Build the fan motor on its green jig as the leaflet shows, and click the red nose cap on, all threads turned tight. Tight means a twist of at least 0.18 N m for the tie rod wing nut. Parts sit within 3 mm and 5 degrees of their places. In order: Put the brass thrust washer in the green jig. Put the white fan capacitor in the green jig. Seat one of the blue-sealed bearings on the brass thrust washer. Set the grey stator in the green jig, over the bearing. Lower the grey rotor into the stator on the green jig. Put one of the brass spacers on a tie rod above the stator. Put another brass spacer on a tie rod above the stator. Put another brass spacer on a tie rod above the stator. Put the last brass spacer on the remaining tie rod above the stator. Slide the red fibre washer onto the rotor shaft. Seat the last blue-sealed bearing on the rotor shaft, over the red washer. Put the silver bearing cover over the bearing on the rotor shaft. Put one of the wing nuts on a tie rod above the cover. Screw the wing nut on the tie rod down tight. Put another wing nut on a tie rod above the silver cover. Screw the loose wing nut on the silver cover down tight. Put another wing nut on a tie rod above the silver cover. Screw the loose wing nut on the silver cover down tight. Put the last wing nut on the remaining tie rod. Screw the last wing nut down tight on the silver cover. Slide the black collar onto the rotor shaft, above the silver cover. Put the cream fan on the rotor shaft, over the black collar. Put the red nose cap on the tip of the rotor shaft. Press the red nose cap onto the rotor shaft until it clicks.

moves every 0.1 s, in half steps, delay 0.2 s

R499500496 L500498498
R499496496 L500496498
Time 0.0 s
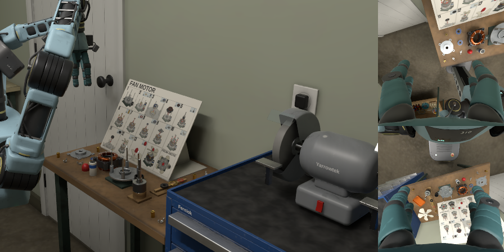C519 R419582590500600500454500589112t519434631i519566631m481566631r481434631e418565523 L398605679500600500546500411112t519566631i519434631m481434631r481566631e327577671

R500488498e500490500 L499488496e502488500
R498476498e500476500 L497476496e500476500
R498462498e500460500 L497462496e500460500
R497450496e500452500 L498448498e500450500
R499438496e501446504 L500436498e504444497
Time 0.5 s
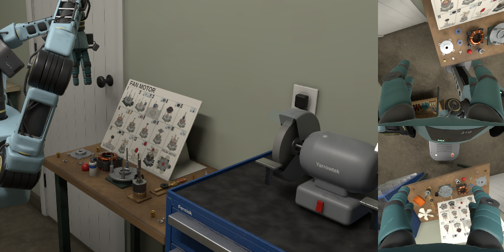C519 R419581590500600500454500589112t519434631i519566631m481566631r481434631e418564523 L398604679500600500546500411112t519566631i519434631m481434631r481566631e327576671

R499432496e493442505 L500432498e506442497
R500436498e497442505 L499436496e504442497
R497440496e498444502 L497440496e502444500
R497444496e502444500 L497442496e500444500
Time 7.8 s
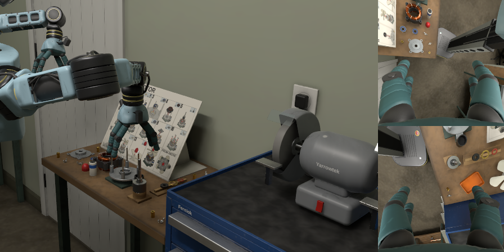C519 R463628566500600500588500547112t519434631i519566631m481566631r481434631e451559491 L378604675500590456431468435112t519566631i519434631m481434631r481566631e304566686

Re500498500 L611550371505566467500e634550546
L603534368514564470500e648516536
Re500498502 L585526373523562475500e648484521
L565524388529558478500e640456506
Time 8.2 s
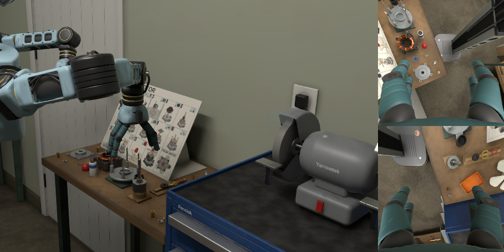C519 R463628566500600500588500547112t519434631i519566631m481566631r481434631e451559491 L396618655499589455405485474112t519566631i519434631m481434631r481566631e326582696

L548524408534552481500e626438494
L533526431538546484500e609426485
L522526453538540486500e593422475
L514524472537534489500e573424472
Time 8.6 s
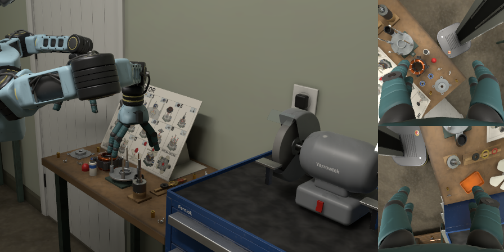C519 R463628566500600500588500547112t519434631i519566631m481566631r481434631e450559491 L407622639497595468400497502112t519566631i519434631m481434631r481566631e344576697

L510520488533526491500e556430470
L506516499529520494500e541442474
L503512504522514495500e529454476
L501508504516510496500
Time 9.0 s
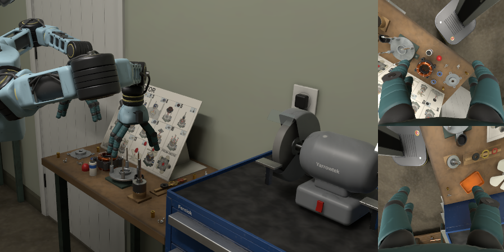C519 R463628566500600500588500547112t519434631i519566631m481566631r481434631e450559491 L410627633498599489403501523112t519566631i519434631m481434631r481566631e357564693

hold
hold
hold
hold
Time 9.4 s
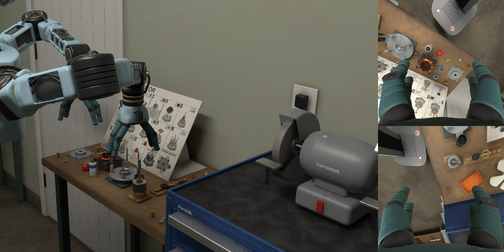C519 R463628566500600500588500547112t519434631i519566631m481566631r481434631e450559491 L411629634500600500405500530112t519566631i519434631m481434631r481566631e361558690

hold
hold
hold
L496498499
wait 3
L498500500 B501499501
B506495510
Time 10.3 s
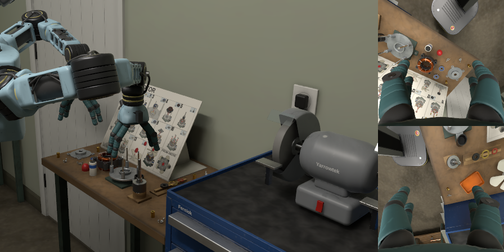C519 R463628566500600500588500547112t519434631i519566631m481566631r481434631e450559491 L411628634500600500405500530112t519566631i519434631m481434631r481566631e361558690

B515488527
B525480545
B533475557
B536473561
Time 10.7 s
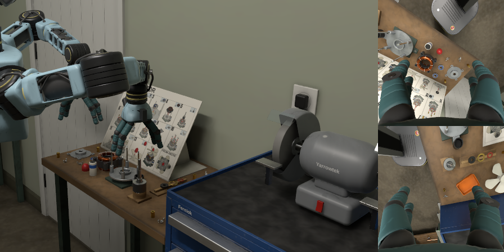C519 R467627570501600500586500551112t519434631i519566631m481566631r481434631e457559494 L411628636501600500403501525112t519566631i519434631m481434631r481566631e360558690

B534474558
B527479548
B517486532
hold
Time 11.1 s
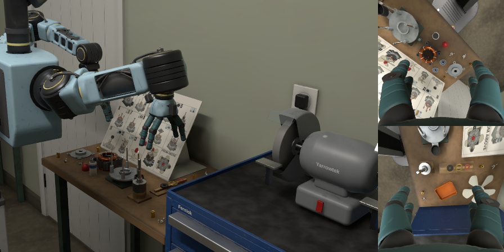C519 R486629588500600500576501565112t519434631i519566631m481566631r481434631e486559511 L419629643500600500400500508112t519566631i519434631m481434631r481566631e357558687

hold
hold
hold
hold
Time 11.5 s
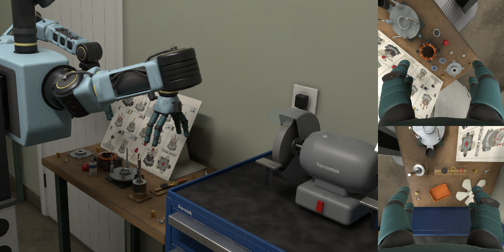C519 R487628592500600500573500568112t519434631i519566631m481566631r481434631e494559517 L418628644500600500400500504112t519566631i519434631m481434631r481566631e355558686

hold
hold
hold
hold
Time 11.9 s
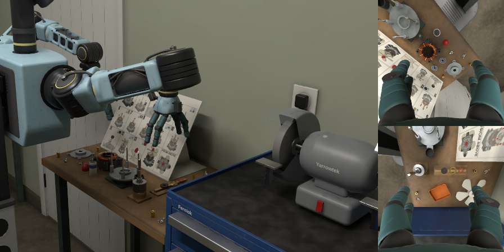C519 R487628592500600500573500568112t519434631i519566631m481566631r481434631e494559517 L419629645500600500400500504112t519566631i519434631m481434631r481566631e356558686

hold
hold
R500508502t500507500i500493500m500493500r500507500 L498508500t500493500i500507500m500507500r500493500
R501514504t500512500i500488500m500488500r500512500 L496514499t500488500i500512500m500512500r500488500
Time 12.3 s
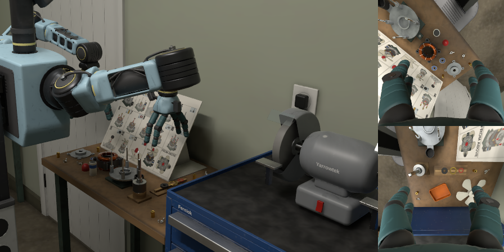C519 R487628592500600500573500568112t519434631i519566631m481566631r481434631e494559517 L418628645500600500400500504112t519566631i519434631m481434631r481566631e356558686

R501520508t500512500 L492520497t500488500i500512500m500512500r500488500
R501522508t500511500i500489500m500489500r500511500 L492524497t500489500i500511500m500511500r500489500
R501522510t500511500i500489500m500489500r500511500 L492526499t500489500i500511500m500511500r500489500
R501524508t500511500i500489500m500489500r500511500 L492528499t500489500i500511500m500511500r500489500
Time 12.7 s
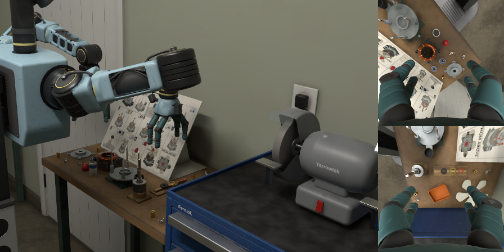C519 R487630593500600500573500568093t519446631i519555631m481555631r481445631e494559518 L418631644500600500400500504093t519554631i519445631m481445631r481555631e356559686

R503528510t500511500i500489500m500489500r500511500 L492530499t500489500i500511500m500511500r500489500
R504532512t500511500i500489500m500489500r500511500 L490534497t500489500i500511500m500511500r500489500
R504536514t500511500i500489500m500489500r500511500 L490538499t500489500i500511500m500511500r500489500
R504538516t500512500i500489500m500489500r500511500e511524519 L490540499t500488500i500511500m500511500r500489500
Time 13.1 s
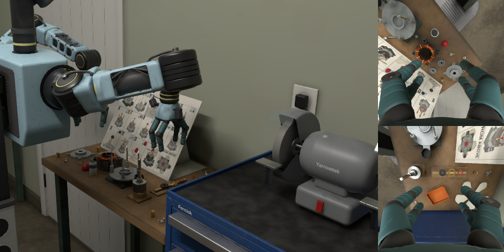C519 R488635595500600500573500568068t519459631i519543632m481543632r481457632e495560521 L417636644500600500400500504068t519541631i519457631m481457631r481543631e356561687

R504538514t500512500i500489500m500489500r500511500 L490540499t500495500i500512500m500512500r500489500
R506538513t500513500i500488500m500488500r500512500 L490538497t500495500i500505500m500505500r500495500
R504538514t500512499i500487499m500487499r500513499 L490538497t500497500i500505500m500505500r500495500
R504538516t500506499i500488499m500488499r500512499 L490536497t500489498i500514497m500514497r500486497
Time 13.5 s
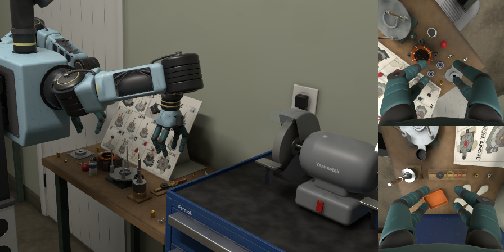C519 R489641597500600499573500568042t519473632i519531632m481531632r481469632e497563524 L416642645500600500400500504045t519530631i519469632m481469632r481531632e357564687

R504538516t500504500i500494500m500494500r500506500 L490536497t500498499i500503499m500503499r500497499e508510501
R504540516i500495500m500495500r500505500 L492536497t500501500
R506540513t500510497i500487495m500487495r500513495 L492532499r500504501
R506538513t500501499i500498499m500498499r500502499 L492528499i500497501m500497501
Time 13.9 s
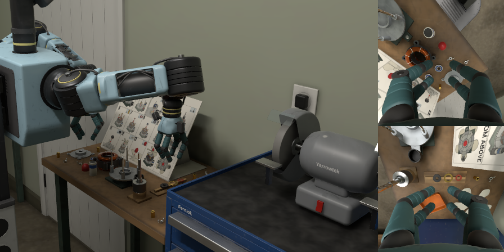C519 R490648600500600499573500568021t519482631i519519631m481519631r481481631e498566529 L414649644500600500400500504033t519525631i519476630m481476630r481524630e358566688

R504538514t500499500i500500501m500500501r500500501 L494522499
R504536514i500504502m500504502r500496502 L494520499
R504536514 L494518499
R504536514 L494518499
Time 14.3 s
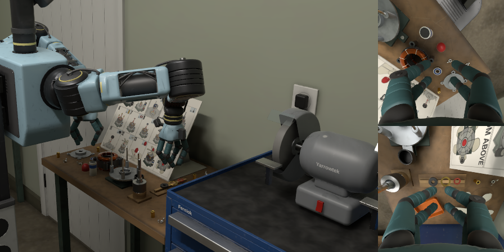C519 R491655603500600499573500568016t519484631i519516631m481516631r481484631e498569533 L413654644500600500400500504038t519527631i519473631m481473631r481527631e358568688

R504536514
R504534512 L498506498
R503530508
R501526504e500506514
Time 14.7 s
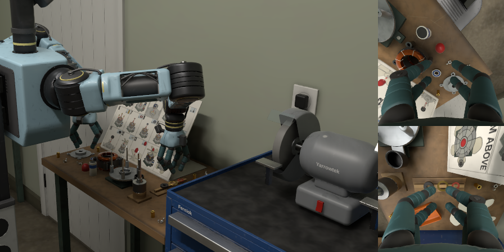C519 R492660605500600500573500568017t519483631i519516631m481516631r481484631e499571536 L413656644500600500400500504038t519527631i519473631m481473631r481527631e359569688

R500522502
R500520500
R500518502
R498518500
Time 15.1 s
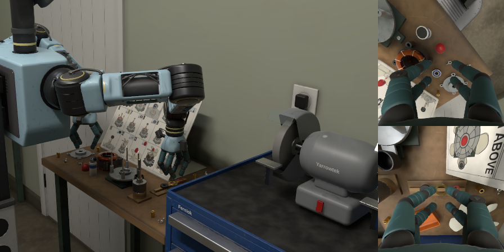C519 R493665606500600500573500568017t519483631i519517631m481516631r481484631e499573539 L413656644500600500400500504038t519527631i519473631m481473631r481527631e359570688

R498512500
hold
hold
hold
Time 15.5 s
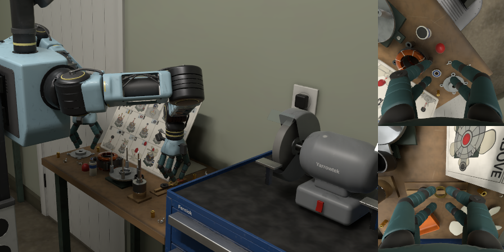C519 R493668606500600500573500568017t519483631i519517631m481517631r481484631e499574540 L413656644500600500400500504038t519527631i519473631m481473631r481527631e359570688

R498516498e502516498
R496530499e502532500
R496538499
R498534498502500500500
R498520498
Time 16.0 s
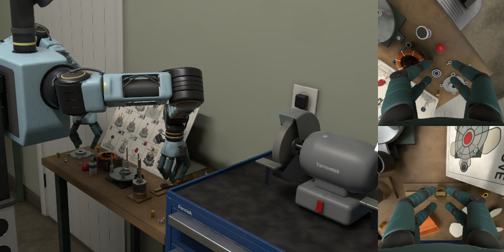C519 R493671606500600500573500568017t519483631i519517631m481517631r481483631e499578540 L413656644500600500400500504038t519527631i519473631m481473631r481527631e359570688

R498510498
hold
hold
Rm500501500
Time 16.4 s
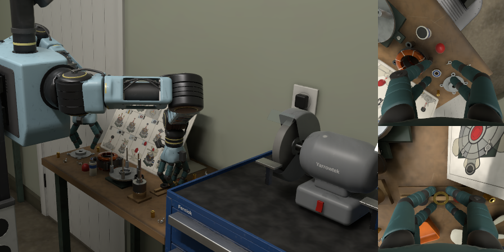C519 R492674606500600500573500568017t519483631i519517631m481517631r481484631e499579540 L413656644500600500400500504038t519527631i519473631m481473631r481527631e359570688

Rt500499501r500499501
Rt500504500i500496500m500496500r500504500
R498500498
Rt500505500i500495500r500504500
R500500500t500501500i500499500m500499500r500501500
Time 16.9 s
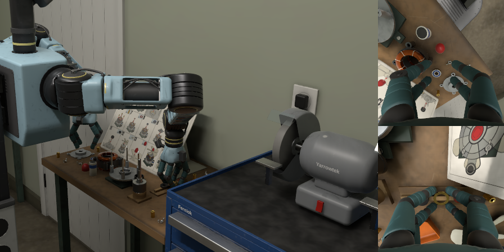C519 R492674606500600500573500568013t519486631i519514631m481515631r481485631e499579540 L413656644500600500400500504038t519527631i519473631m481473631r481527631e359570688

Ri500498499m500498499r500502499
hold
hold
Ri500499500m500499500r500501500
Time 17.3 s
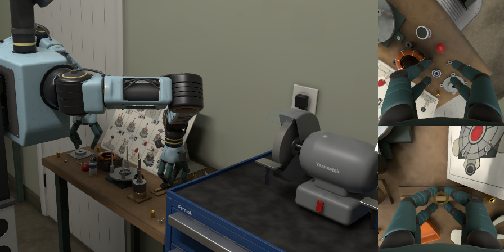C519 R492674606500600500573500568010t519487631i519513631m481513631r481486631e499579540 L413656644500600500400500504038t519527631i519473631m481473631r481527631e359570688

hold
hold
R498474498
R498448498
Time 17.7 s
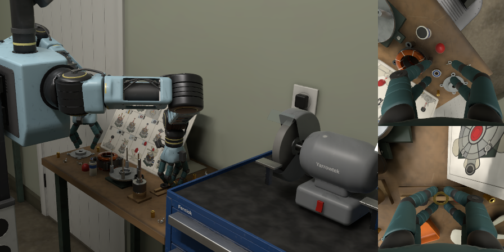C519 R492674606500600501573500568010t519487631i519513631m481513631r481487631e499579540 L413656644500600500400500504038t519527631i519473631m481473631r481527631e359570688

R494414501500498500500
R488394500500494500500e497452480
R473382506500486500500
R455384508498476500500
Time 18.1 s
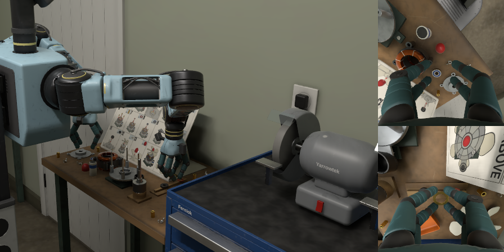C519 R492665606500600501573499568010t519487631i519513631m481513631r481486631e499577538 L413656644500600500400500504038t519527631i519473631m481473631r481527631e359570688

R426408517498460500500
R400436524498446500500
R381464529500436500500
R373484532500432500500e490484570
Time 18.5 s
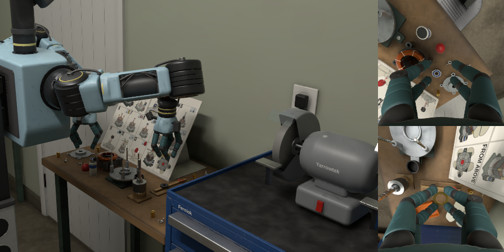C519 R482647609500600501558499581010t519487631i519513631m481513631r481486631e498568537 L413656644500600500400500504038t519527631i519473631m481473631r481527631e359570688

R371496532500430500500e485488581
R377506530500432500500e480496588
R394514525500444502500e481506577
R418520518500456502500e483510563
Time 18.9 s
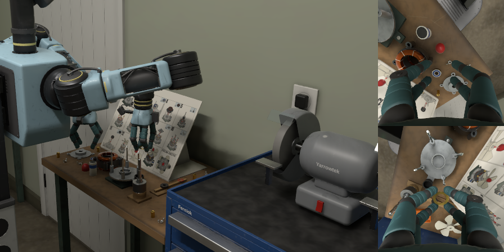C519 R464645614501600501528499596010t519487631i519513631m481513631r481486631e497566546 L413656644500600500400500504038t519527631i519473631m481473631r481527631e359570688

R451516511500474502500
R476508503
hold
hold
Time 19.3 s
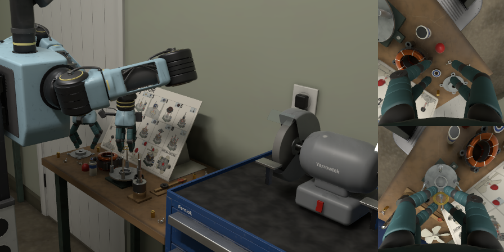C519 R452647617500600500505500600010t519487631i519513631m481513631r481486631e494566557 L413656644500600500400500504038t519527631i519473631m481473631r481527631e359570688

hold
hold
R496518499
R496538499
R496556499
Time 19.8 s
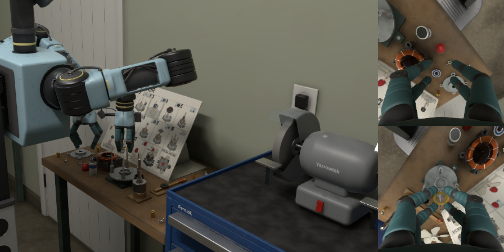C519 R451648617500600500504500600010t519487631i519513631m481513631r481486631e493567558 L413656644500600500400500504038t519527631i519473631m481473631r481527631e359570688

R498566498
R498568498
R498566498
R500554498e496524515
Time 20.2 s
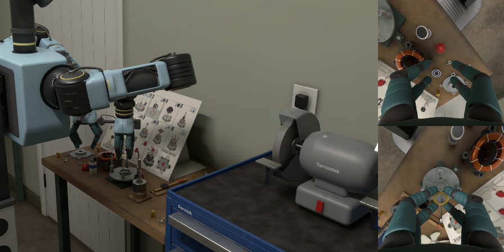C519 R451657617500600500504500600010t519487631i519513631m481513631r481486631e493572561 L413656644500600500400500504038t519527631i519473631m481473631r481527631e359570688

R500540498
hold
R498510498
hold
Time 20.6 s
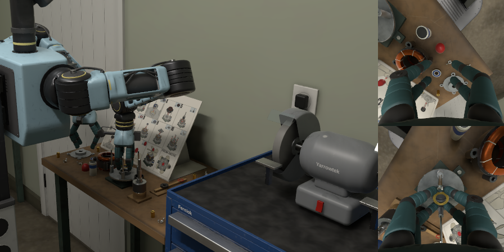C519 R451665617500600500504500600010t519487631i519513631m481513631r481486631e493575563 L413656644500600500400500504038t519527631i519473631m481473631r481527631e359569688

R500502498
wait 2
R500500498
Rt500498500i500502500m500502500r500498500
R500498498t500496500i500504500m500504500r500496500
R500494498t500496500i500505500m500505500r500495500
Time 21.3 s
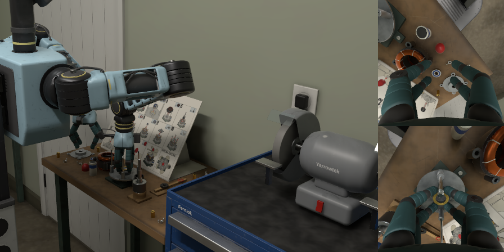C519 R451666617500600500504500600010t519486631i519513631m481513631r481487631e493576563 L413656644500600500400500504038t519527631i519473631m481473631r481527631e359569688

R500474498i500504500
R500452498
R500436498
R497428496
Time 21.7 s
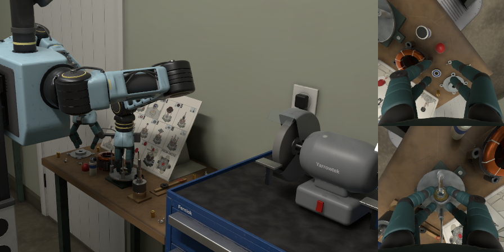C519 R451665617500600500504500600018t519483631i519517631m481517631r481483631e493575563 L413656644500600500400500504038t519527631i519473631m481473631r481527631e359569688

R500426498
R501426496500498500500 L501500496
R508430485500494500500e505462467 L507500477
R517432465500486500500 L516500455
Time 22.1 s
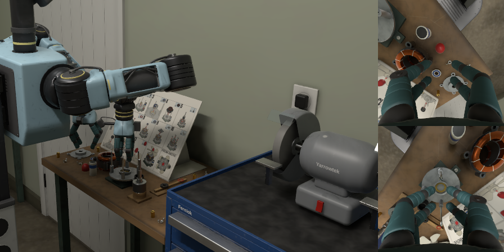C519 R451654617500600501504499600019t519482631i519518631m481518631r481482631e493570560 L413656644500600500400500504038t519527631i519473631m481473631r481527631e359569688

R535440434500476500500 L526500428
R550446408500468500500 L533500408
R561456390498462500500 L538500400e610504462
R566466382498458500500 L537504402
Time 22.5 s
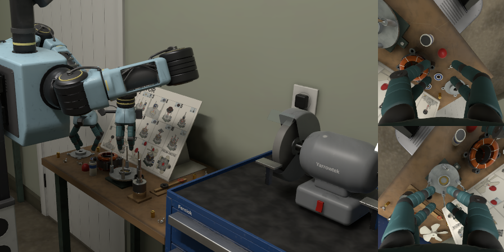C519 R453643613500600501498499600019t519482631i519518631m481518631r481482631e495564552 L415656639500600500400500504038t519527631i519473631m481473631r481527631e365570687

R567478377498456498500 L528516425
R567490377498454498500e481532335 L516528453
R568506381498454498500e465544341 L505526479
R569522385498456498500
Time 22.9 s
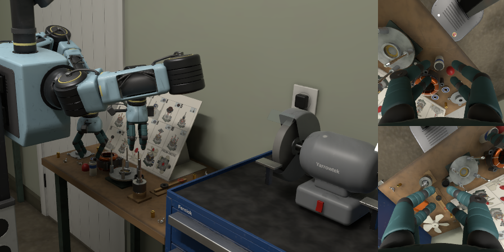C519 R464636594499600502476498597020t519482631i519518631m481518631r481482631e497565527 L421657624500600501400500504038t519527631i519473631m481473631r481527631e382571681

R567542389496458499500 L498506498
R562560394496460499500
R552576400498464498500
R543584405498466498500
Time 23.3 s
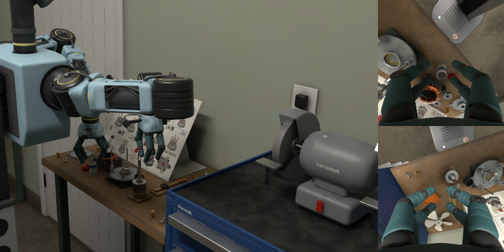C519 R477640574499600502450498586020t519482631i519518631m481518631r481482631e488577496 L422660621500600500400500504038t519527631i519473631m481473631r481527631e385573680

R533578419498472498500
R526562438498478498500
R517540461
R507520481498494498500
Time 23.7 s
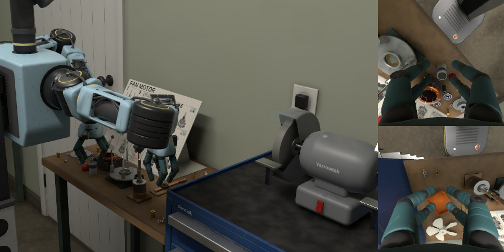C519 R484651561499600502436498577020t519482631i519518631m481518631r481482631e479583485 L422660621500600500400500504038t519527631i519473631m481473631r481527631e385573680

hold
hold
hold
R498498498
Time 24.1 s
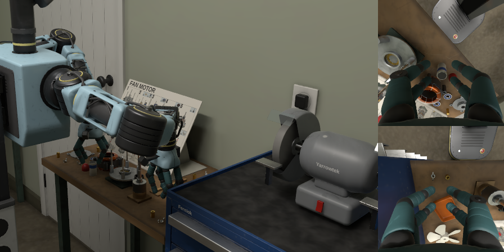C519 R486656556499600501432499573020t519482631i519518631m481518631r481482631e475585482 L422660621500600500400500504038t519527631i519473631m481473631r481527631e385573680

hold
L496508501500498500500
L494524501
L494534501
L494536501
L494530501
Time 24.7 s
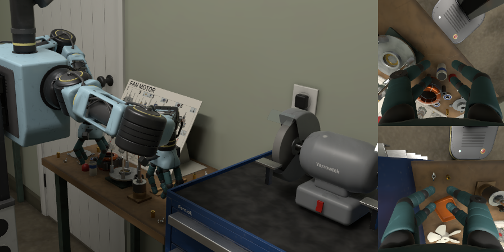C519 R486656556499600500432499573020t519482631i519518631m481518631r481482631e475585482 L422662621500600500400500504038t519527631i519473631m481473631r481527631e385574680

hold
hold
hold
hold
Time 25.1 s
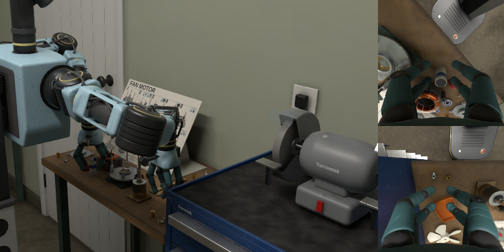C519 R486656556499600500432499573020t519482631i519518631m481518631r481482631e475585482 L421667621500600500400500503038t519527631i519473631m481473631r481527631e386577680

Lt500494500i500506500m500506500r500494500
Lt500497500i500503500m500503500r500498500
Lt500494499i500509498m500509498r500491498
Lt500495500i500506500m500506500r500495500
Lt500495500r500495500
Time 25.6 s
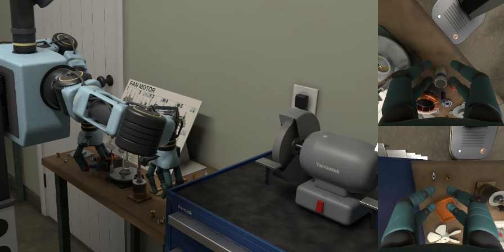C519 R486656556499600500432499573020t519482631i519518631m481518631r481482631e475585482 L421667621500600500400500503031t519524631i519476631m481476631r481524631e386577680

Lt500496501i500504501m500504501r500497501
Lt500499500i500501500m500501500r500499500
Lt500496498i500507497m500508497r500492497
Lt500491496i500514494m500515494r500485494
